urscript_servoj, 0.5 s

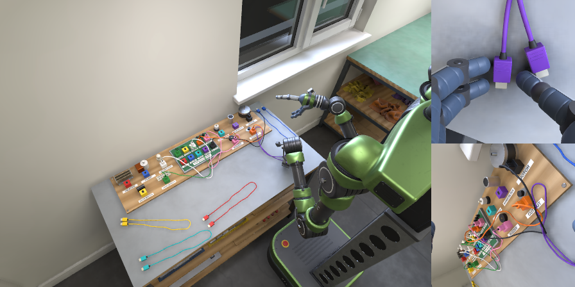R joints -7 -2 135 39 -50 144, 564 -69 1026, 68 37 -63, -44 -47 -76, 126, tips 0 -75 146, 12 74 146, -12 74 146. L joints -25 -7 127 23 -87 147, 393 31 817, 0 0 -100, 45 -89 0, 24, tips 0 21 145, 12 -20 147, -12 -20 147. Torso joints 537. Base. Camera -43 768 1995, 51 -33 -79, -57 -82 -2
servoj([-0.1182, -0.0294, 2.3635, 0.6867, -0.8785, 2.5081]) # right
rq_move(0) # right
set_thumb([0.000, -0.075, 0.146]) # right
set_index([0.012, 0.074, 0.146]) # right
set_middle([-0.012, 0.074, 0.146]) # right
servoj([-0.4286, -0.1227, 2.2170, 0.4091, -1.5174, 2.5661]) # left
rq_move(206) # left
set_thumb([0.000, 0.021, 0.145]) # left
set_index([0.012, -0.020, 0.147]) # left
set_middle([-0.012, -0.020, 0.147]) # left
set_torso([0.537])
set_base([0.000, 0.000, 0.0000])

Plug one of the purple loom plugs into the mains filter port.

servoj([-0.1184, -0.0284, 2.3625, 0.6864, -0.8787, 2.5085]) # right
set_thumb([0.000, -0.075, 0.145]) # right
servoj([-0.4095, -0.1210, 2.2069, 0.4196, -1.5161, 2.5469]) # left
rq_move(215) # left
set_thumb([0.000, 0.018, 0.145]) # left
set_index([0.012, -0.016, 0.147]) # left
set_middle([-0.012, -0.016, 0.146]) # left
set_base([0.000, 0.000, -0.0001])
